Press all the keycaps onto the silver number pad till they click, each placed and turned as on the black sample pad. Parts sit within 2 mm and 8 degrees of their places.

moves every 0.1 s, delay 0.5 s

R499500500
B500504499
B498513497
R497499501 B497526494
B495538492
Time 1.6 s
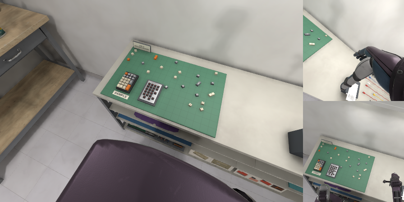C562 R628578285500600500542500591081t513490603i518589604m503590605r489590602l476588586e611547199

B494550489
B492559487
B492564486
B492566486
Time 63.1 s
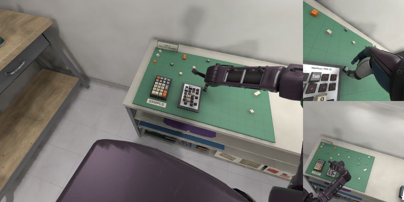C562 R570636343500600500570500571012t512522604i513556605m505536562r492533556l482532550e587552282

hold
Rt500505500i500496500
Ri500496500
Rt500501500i500499500
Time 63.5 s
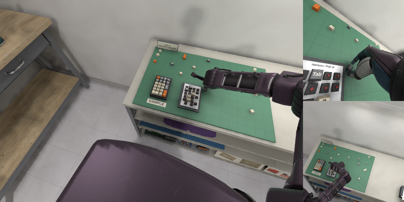C562 R571641344500600500569500572011t513522604i513556605m505536562r492533556l482532550e587557282

Rt501506498i501495498m500500498r500501498l500501499
Rm500500497r500500497l501500498
Rt501508498i501493498
Rm500500497r500500498l501500498
R499495499t500507498m500500497r500500498l500500498
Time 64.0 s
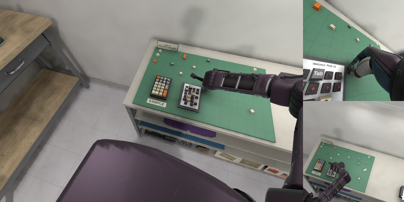C562 R571642344500600500569500573005t512527605i513552606m505536562r492533556l482532550e587558282

R499487499r500500498
R499478500
R498473500m500500498r500501498l500501499
R494476498500497500500
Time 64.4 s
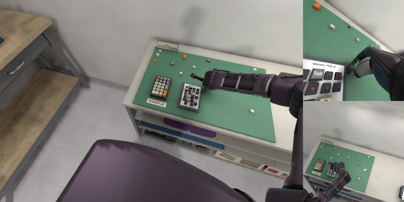C562 R571642344500600500569500572004t513528605i513552605m505536560r492534553l483533548e587558282

R487486495500490500500
R474495490500481500500e502491499
R461499486500470500500e502494498
R457501485500468500500e505502495
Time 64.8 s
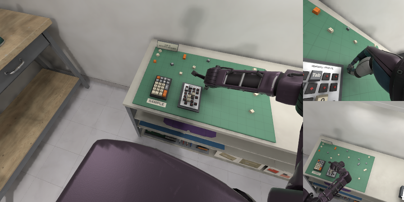C562 R571637344500600500569500572003t512528604i513552605m505537557r492534551l482533546e588556281

R464502487500473500500e506507494
R478503491500483500500e504506496
R489501496e501502499
R496500499e501501499
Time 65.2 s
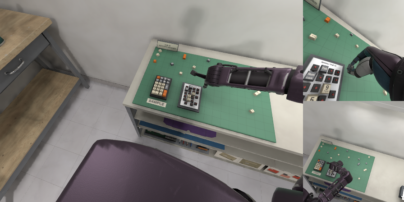C562 R564631342500600500556500583003t512528604i513552605m505537556r492534550l482534545e590550280

hold
hold
hold
hold
